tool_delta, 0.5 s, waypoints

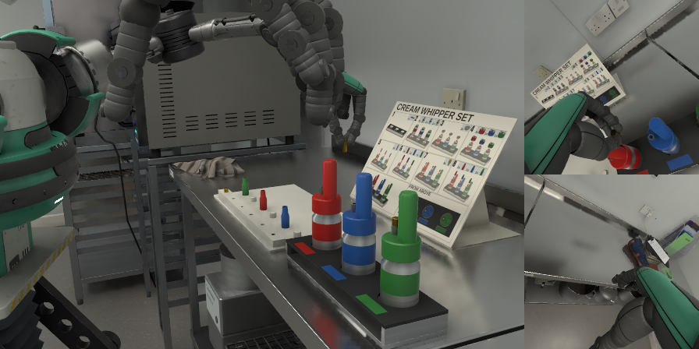R -28 28 287, -1 100 0, 99 1 -13, 96, tips 15 -12 123, 21 106 124, 4 106 125, -13 107 122, -28 104 102. L 139 156 862, 1 100 1, -91 1 -42, 2, tips 16 -38 124, 25 -54 126, 5 -56 125, -10 -43 56, -22 -42 51. Base. Camera 426, -1 25 97, 100 3 0

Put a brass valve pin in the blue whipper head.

R500500500 L531499566501500499498t500489496i498505498m500506497r500500500l500500500 B500500500
